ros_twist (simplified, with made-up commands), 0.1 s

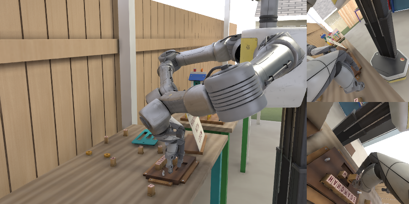R 408 -29 91, 16 39 -91, -92 38 0, 7, tips 16 33 134, 17 65 135, 7 48 69, -11 46 60. L 407 198 112, 0 0 -100, 51 86 0, 25, tips 14 -22 134, 16 -80 136, 7 -47 80, -11 -44 71. Base. Camera 447 1145 543, 3 -98 -21, -100 -3 -1

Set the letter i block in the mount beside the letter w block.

right_twist: {linear: {x: 0.000, y: 0.000, z: 0.000}, angular: {x: 0.00, y: 0.00, z: 0.00}}
right_gripper: {position: 0.000}
right_thumb: {thumb_x: 0.000, thumb_y: 0.000, thumb_z: 0.000}
right_index: {index_x: 0.000, index_y: 0.000, index_z: 0.000}
right_middle: {middle_x: 0.000, middle_y: 0.000, middle_z: 0.000}
right_ring: {ring_x: 0.000, ring_y: 0.000, ring_z: 0.000}
left_twist: {linear: {x: 0.000, y: -0.003, z: 0.001}, angular: {x: 0.00, y: 0.00, z: 0.00}}
left_gripper: {position: 0.025}
left_thumb: {thumb_x: 0.000, thumb_y: 0.000, thumb_z: 0.000}
left_index: {index_x: 0.000, index_y: 0.000, index_z: 0.000}
left_middle: {middle_x: 0.000, middle_y: 0.000, middle_z: 0.000}
left_ring: {ring_x: 0.000, ring_y: 0.000, ring_z: 0.000}
cmd_vel: {linear: {x: 0.000, y: 0.000}, angular: {z: 0.00}}
